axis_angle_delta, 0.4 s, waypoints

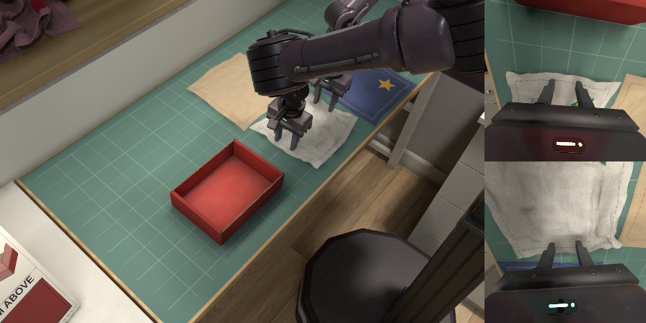R 421 -114 16, 0 0 -100, 100 7 0, 41. L 411 80 20, -1 0 -100, 100 6 -1, 40. Base. Camera -25 783 979, 39 -47 -79, -74 -67 3

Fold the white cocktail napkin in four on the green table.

right position: 0.0 0.1 -0.2; rotation: 0.43 0.70 0.58 0.1; gripper: 4.0
left position: 0.0 -0.1 -0.2; rotation: -0.75 -0.51 -0.42 0.1
base: 0.0 0.0 0.0
